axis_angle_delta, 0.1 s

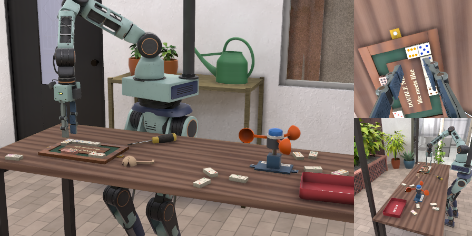R 486 -22 72, 0 0 -100, -96 -29 0, 46. Base. Camera 1741 1423 590, -78 -58 -24, -60 80 0

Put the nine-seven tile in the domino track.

position: 5.0 -1.4 0.3; rotation: 0.00 0.00 1.00 2.0
